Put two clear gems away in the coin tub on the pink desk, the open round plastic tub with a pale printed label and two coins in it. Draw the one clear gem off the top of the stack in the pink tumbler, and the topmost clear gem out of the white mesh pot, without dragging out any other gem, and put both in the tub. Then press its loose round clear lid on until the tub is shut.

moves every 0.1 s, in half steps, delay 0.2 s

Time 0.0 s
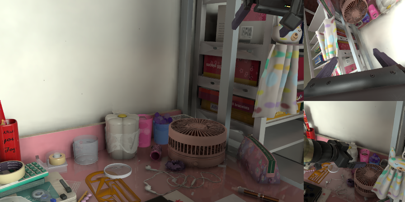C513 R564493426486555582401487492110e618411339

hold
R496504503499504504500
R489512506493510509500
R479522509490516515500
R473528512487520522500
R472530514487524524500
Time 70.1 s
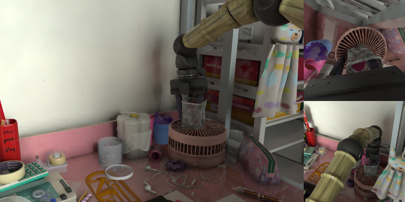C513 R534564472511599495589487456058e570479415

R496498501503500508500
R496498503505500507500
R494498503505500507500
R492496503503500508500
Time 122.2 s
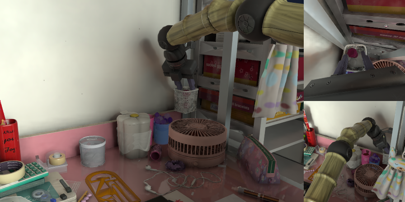C513 R534546504532580551585500447041e558488410

R502532500
R500550500
R500560500
R500566498
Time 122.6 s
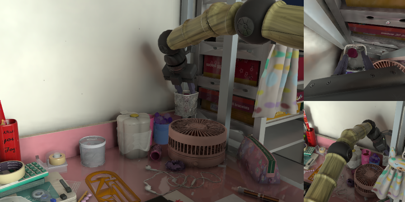C513 R534553504532580551585500447041e558491410

R500568498
R500562500
R500550500
R500534500
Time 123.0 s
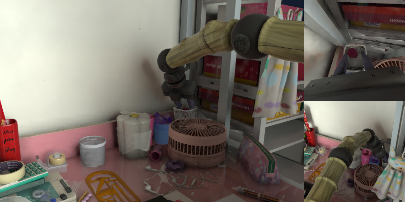C513 R534567504532580551585500447041e557500411

R500522500
R502514500
R502508500
R500502500
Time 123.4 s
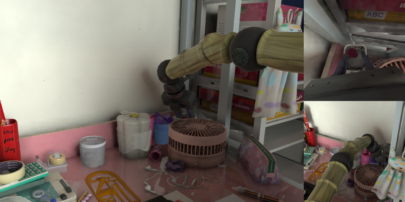C513 R534574504532580551585500447041e557505411

hold
hold
R500502498
R500504498
hold
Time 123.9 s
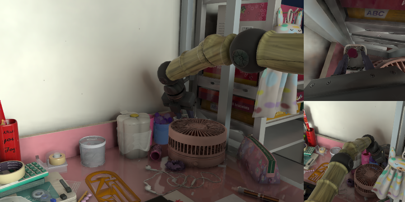C513 R534574504532580551585500447041e557505411

hold
R500502500500500500490
R500500500
R500498500
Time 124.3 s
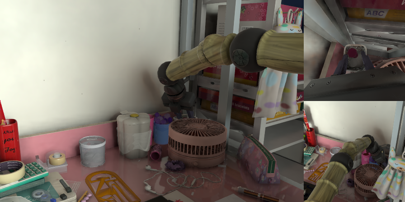C513 R534574504532580551585500447031e557505411

hold
hold
hold
R500480500
R500458498
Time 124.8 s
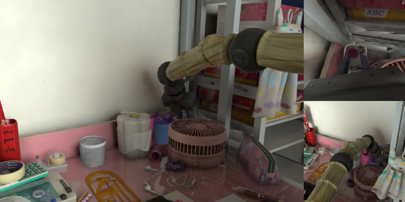C513 R534574504532580551585500447031e557505411

R499442496
R501442490500496500500
R501448478498490500500
R501456462498486500500
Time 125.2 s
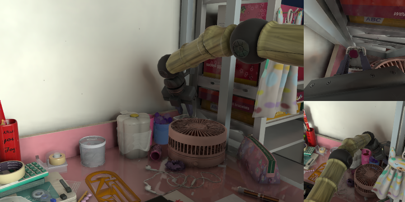C513 R534565504532580552585500447031e556495410

R502460453500484500500
R502460443500478500500
R503460431500474500500
R503460421500472500500
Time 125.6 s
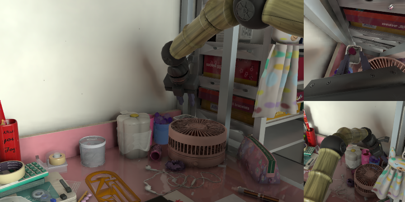C513 R534556495526580555590500457031e554473400

R503460415500470498540
R502464423498472498540
R504470439498478500540
R503482465498488500536
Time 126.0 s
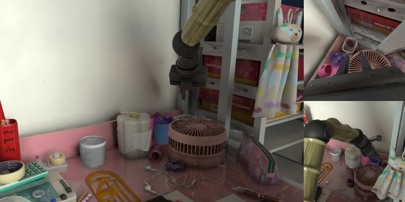C513 R533547478513579559598500478043e556453386

R502494486
hold
R500502500500500500500
hold
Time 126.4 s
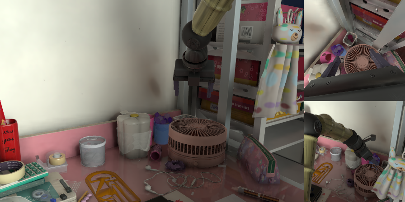C513 R534544472508580559599500486090e557449382

hold
hold
hold
hold
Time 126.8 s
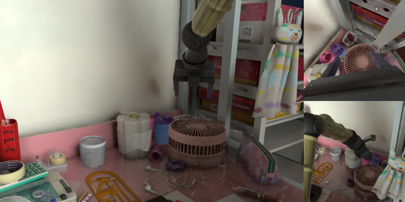C513 R534544472508580559599500486090e557449382

hold
hold
hold
R500498500
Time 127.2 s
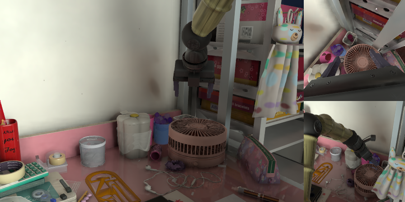C513 R534544472508580559599500486090e557449382

done
